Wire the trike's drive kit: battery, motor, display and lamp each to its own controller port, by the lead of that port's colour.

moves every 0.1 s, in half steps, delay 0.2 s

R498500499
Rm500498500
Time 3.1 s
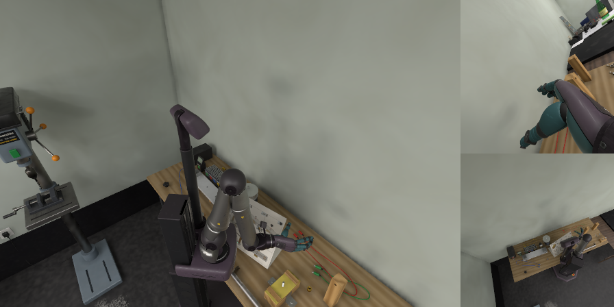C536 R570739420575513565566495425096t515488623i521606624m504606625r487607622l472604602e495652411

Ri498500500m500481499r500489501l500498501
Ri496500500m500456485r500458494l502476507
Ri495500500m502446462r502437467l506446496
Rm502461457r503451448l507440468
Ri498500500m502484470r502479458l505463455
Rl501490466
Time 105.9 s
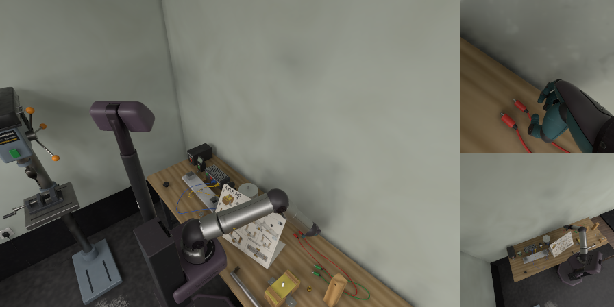C536 R600806465488598513572500569014t517527607i517567608m506544574r490540566l478539560e538685417

hold
hold
R497498501
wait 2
R491510504498504499500
R487522507498510499500
R484536510498512499500
R485540513499510497500
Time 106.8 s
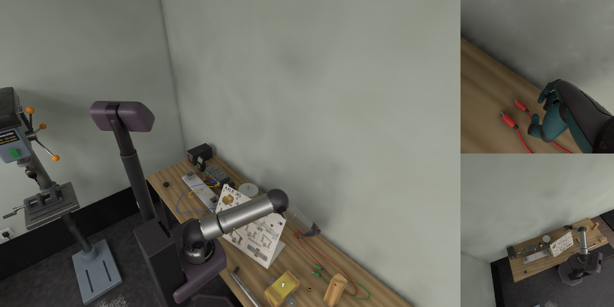C536 R599807465488598513573500568014t517527607i517567608m506544574r490540566l478539560e538686418

R482532518501506498500e512530481
R482520522e507520486
R484510523e502510496
R486508520e502510501
R489508513e502510501
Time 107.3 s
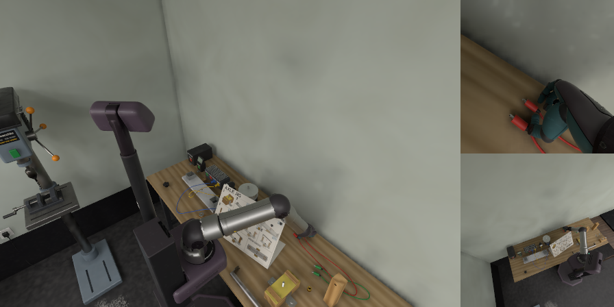C536 R596813469489599513577500564014t517527607i517567608m506544574r490540566l478539560e540690415

R492508507t501500499e502510501
R496506503e501508498
Re502508496
hold
hold
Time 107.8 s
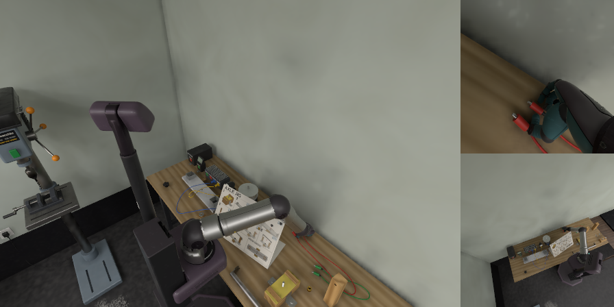C536 R595814471489599513577500564013t517527606i517567608m506544574r490540566l478539560e540691415

Rt501499501
hold
R497502501t501504501i500495500
R497498501
R497496501t501504500i501495500
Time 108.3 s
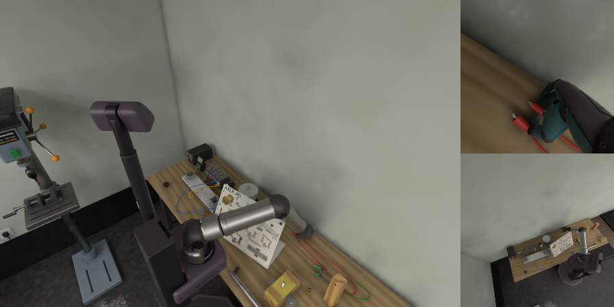C536 R595814471489599513577500564013t517527606i517567608m506544574r490540566l478539560e540691416

Rt501504500i501495500
Ri501495500
Rt500499500i500495500
Rt500497500i500497500
Rt501508496i501492495m500500499r500500499l501501499
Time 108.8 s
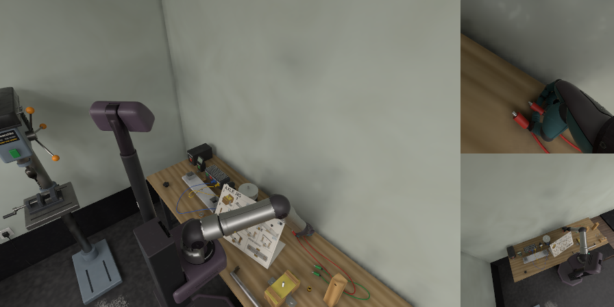C536 R595814471489599513577500564005t517532607i519559608m506544574r490540566l478539560e540691415

Rt502518491i503485490m500500497r500500497l501500497
Rt503524486i505480485l501500497
Rt503522487i504481487m500500497r500500497l501500497
Ri504480487m500500497r500500497l501500497
Rt503521488i504480486m500500497r500500497
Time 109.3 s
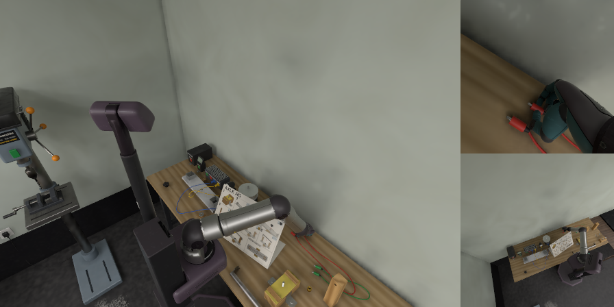C536 R595814471489599513577500564001t518534605i519556607m506544571r490540563l479539557e540691415

Rm500500497r500500497l500500498
Rm500500497r500500497l500500498
hold
R498496499t503520487i504479485m500500497r499501498l500501498
R498488499
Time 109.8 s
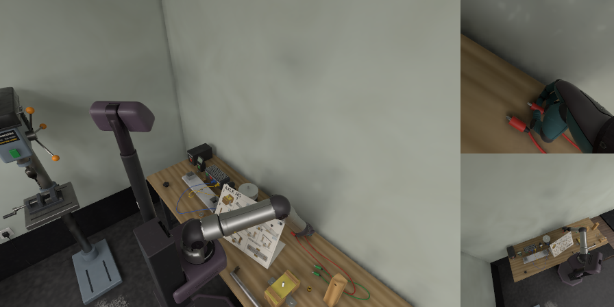C536 R595814471489599513577500564000t517535605i519557608m506544566r491540558l479539553e540691414

R498474499502502501500
R498448499508504502500m500501499r500502499l500501499
R500422500514506503500
R501394498523508503500e487432453
R498376499530510504500e485426441
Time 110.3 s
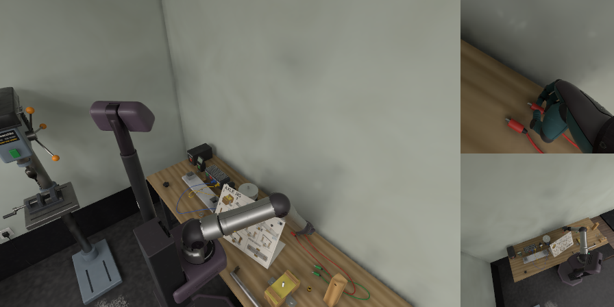C536 R595811471489598514577499564000t517535605i519557608m506544563r490541557l479540551e540688414

R496366500536512504500e483428427
R491364500540512504500e479432420
R488364501543512504500e476438419
R483364503542512501500e471442423
R479362505541512498500
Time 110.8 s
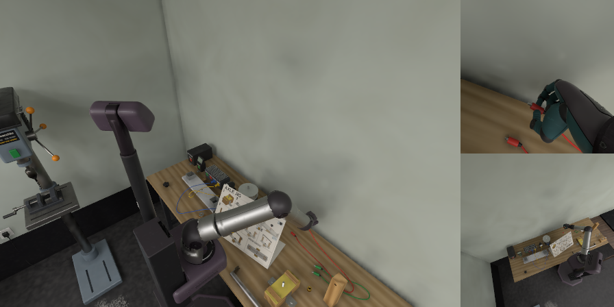C536 R595784472489592538582487555000t517535605i519557608m506545563r490542556l478541551e537674402

R474364507539512493500
R471364508537512489500
R470364510532512485500
R470364512528514480500
R467364513525514477500
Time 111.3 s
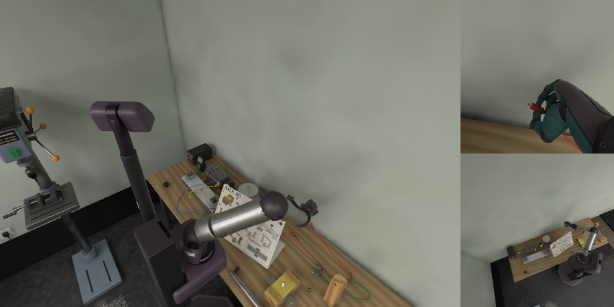C536 R591755475496578562586471542000t517535605i519557608m506545563r490542556l478541551e529661389

R466364514522516473500
R466364514517518470500
R467364517513520469500
R466364519511520465500
R465364521507522463500
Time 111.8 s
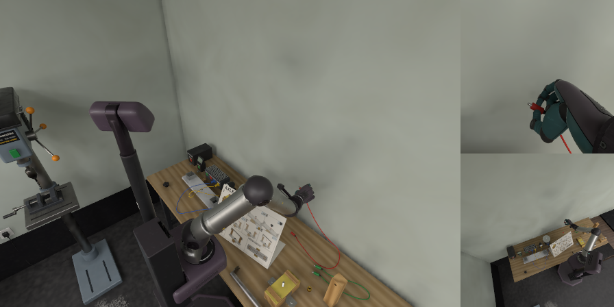C536 R585727478516566573582450527000t517535605i519557608m506545563r490542556l478541551e516644390

R465364521504524462500
R462364523504526462500
R461362525503528463500
R458364526502528465500
R457362528500526469500
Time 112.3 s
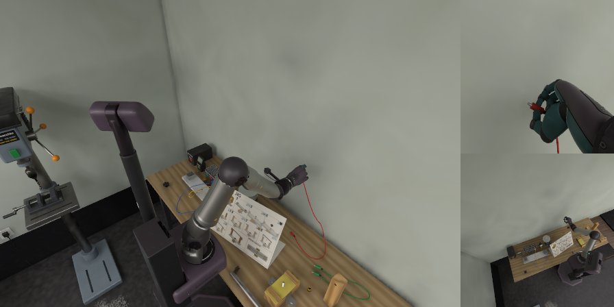C536 R580699483544555571570429512000t517535605i519557608m506545563r490542556l478541551e496630398

R454364529501526471500
R453364530501524476500
R452364530502524479500
R449362530503522481500
R446362531503522486500
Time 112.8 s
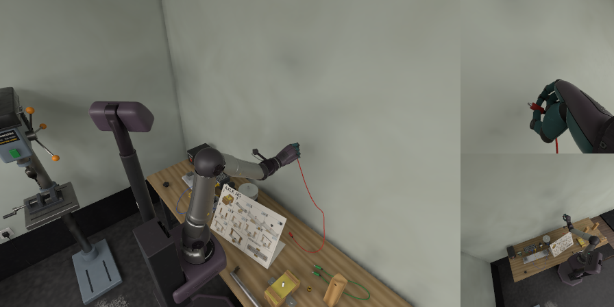C536 R573674488565544562556417501000t517535605i519557608m506545563r490542556l478541551e476623402

R444362532504522488500
R444362532504520491500
R444362532504520493500
R444362532504520496500
R444362532506518496500
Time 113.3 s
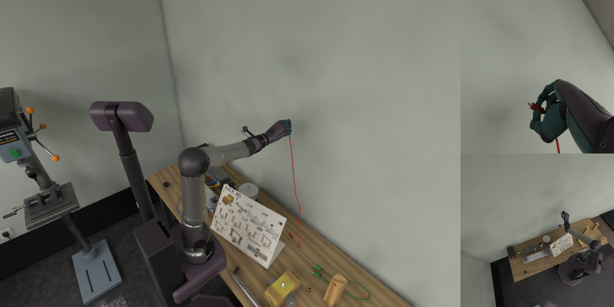C536 R562643495579535551546411491000t517535605i519557608m506545563r490542556l478541551e464621400

R442362531505518498500
R443362530505518498500
R445362529505518498500
R448362528506518496500
R454362524506516496500
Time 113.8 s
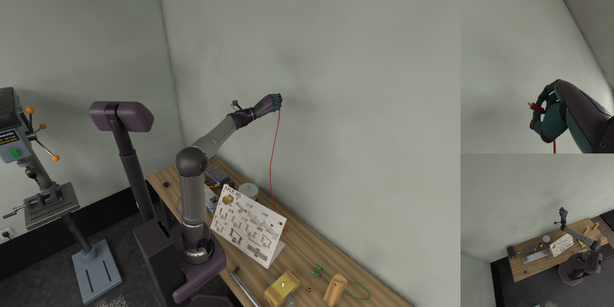C536 R550615502585532541542411482000t517535605i519557608m506545563r490542556l478541551e462621401

R458364521506516496500
R465370516504514496500
R470380514504512496500e545518567
R477396511504510497500
R481416506504508497500
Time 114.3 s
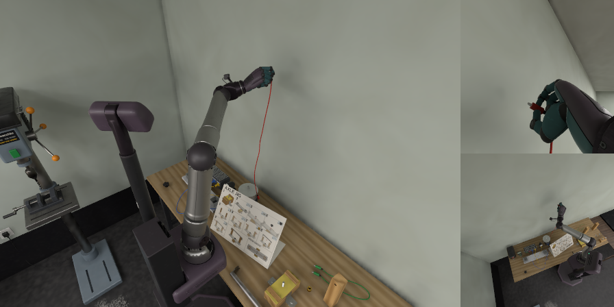C536 R542589507590529533538411475000t517535605i519557608m506545563r490542556l478541551e470623410

R486438502504506497500
R490458497
R496476496501504498500
hold
hold
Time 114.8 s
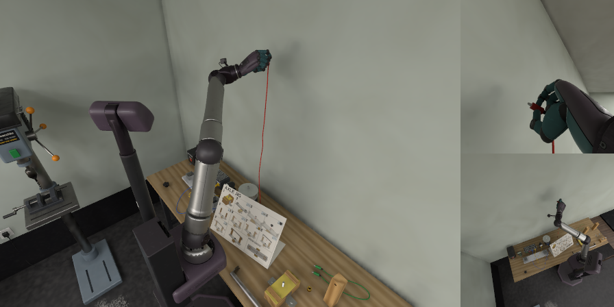C536 R538573509592527529536411471000t517535605i519557608m506545563r490542556l478541551e475626421

hold
hold
hold
hold
R499498493
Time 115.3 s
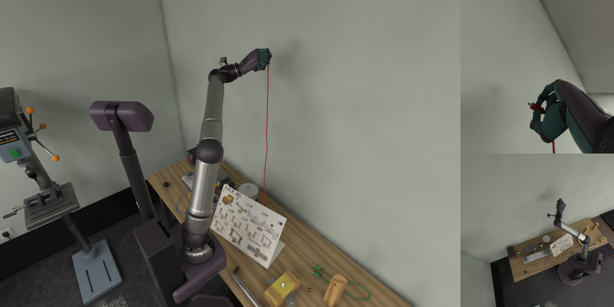C536 R538572509592527527535411471000t517535605i519557608m506545563r490542556l478541551e475627423

hold
R499496493
hold
hold
hold
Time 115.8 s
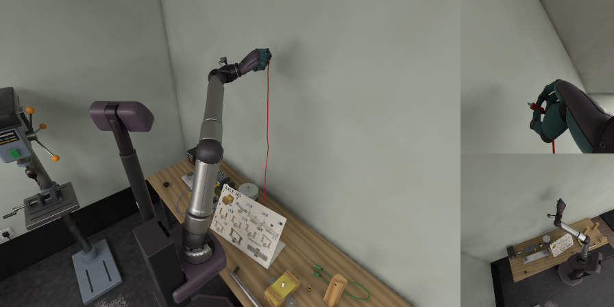C536 R538572509592527527535411471000t517535605i519557608m506545563r490542556l478541551e475627423

hold
hold
hold
hold
hold
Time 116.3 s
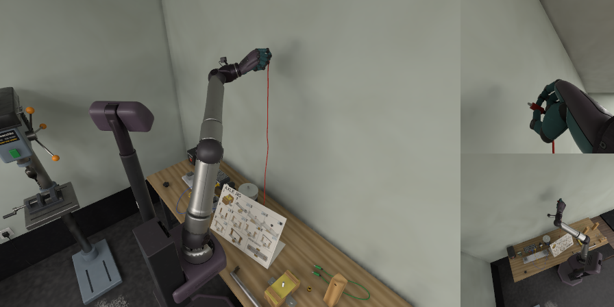C536 R538572509592527527535411471000t517535605i519557608m506545563r490542556l478541551e475627423

hold
hold
hold
hold
hold
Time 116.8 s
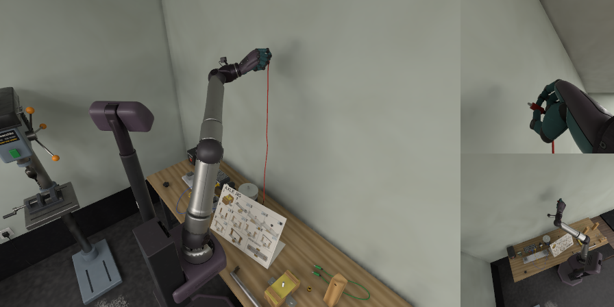C536 R538572509592527527535411471000t517535605i519557608m506545563r490542556l478541551e475627423

hold
hold
hold
hold
hold
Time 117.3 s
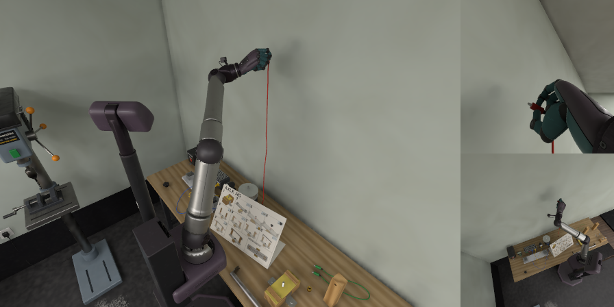C536 R538572509592527527535411471000t517535605i519557608m506545563r490542556l478541551e475627423

hold
hold
hold
hold
hold
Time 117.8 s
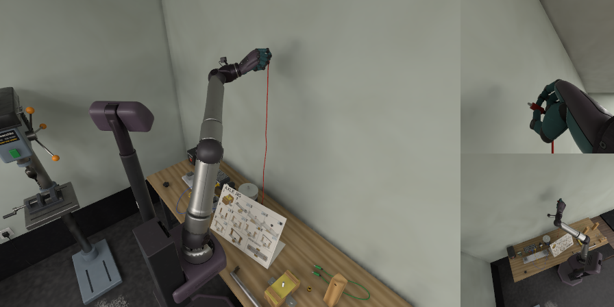C536 R538572509592527527535411471000t517535605i519557608m506545563r490542556l478541551e475627423

hold
hold
hold
hold
hold
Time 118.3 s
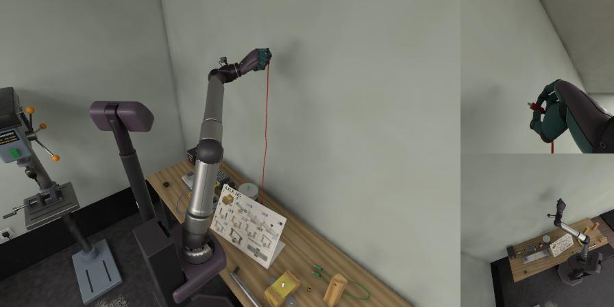C536 R538572509592527527535411471000t517535605i519557608m506545563r490542556l478541551e475627423

hold
hold
hold
hold
hold
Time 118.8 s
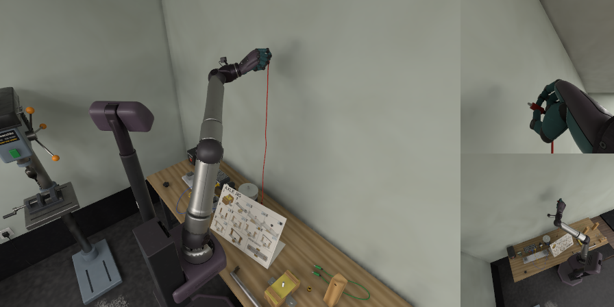C536 R538572509592527527535411471000t517535605i519557608m506545563r490542556l478541551e475627423

hold
hold
hold
hold
hold
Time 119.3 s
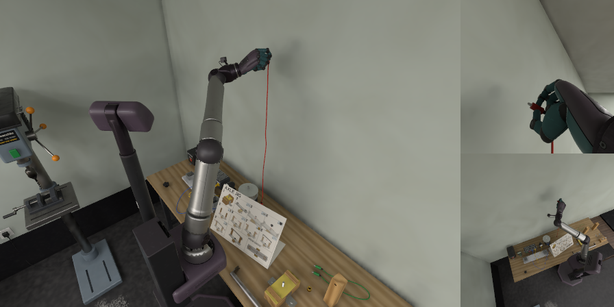C536 R538572509592527527535411471000t517535605i519557608m506545563r490542556l478541551e475627423

hold
hold
hold
hold
hold
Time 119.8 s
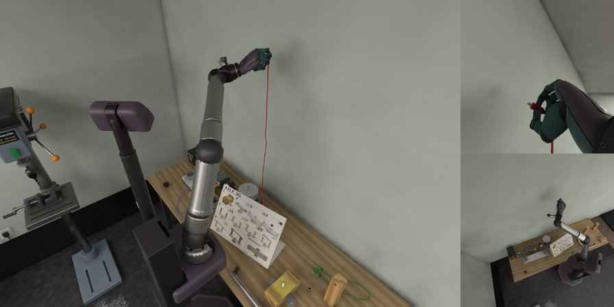C536 R538572509592527527535411471000t517535605i519557608m506545563r490542556l478541551e475627423

hold
hold
hold
hold
hold
hold
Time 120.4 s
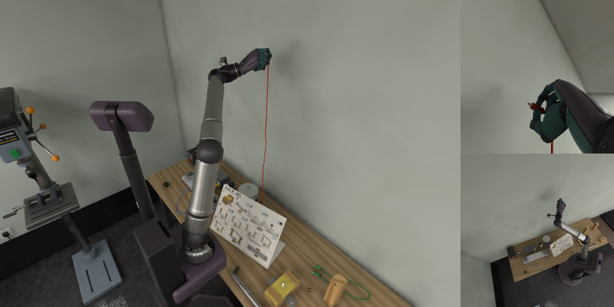C536 R538572509592527527535411471000t517535605i519557608m506545563r490542556l478541551e475627423

hold
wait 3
R498494495
R498480495e501482498
R498460495e501462498
R501444494e501446498
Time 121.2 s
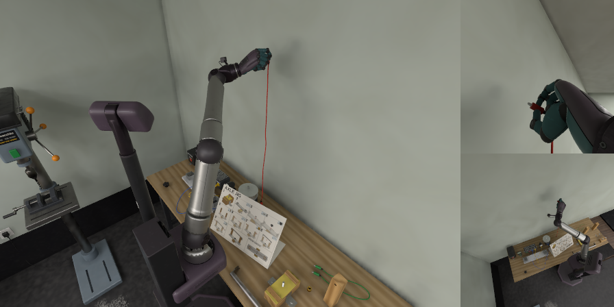C536 R538572509592527527535411471000t517535605i519557608m506545563r490542556l478541551e475627423

R501436494e500442500
R500440496e500442500
R500452496e499446497
R498470495
hold
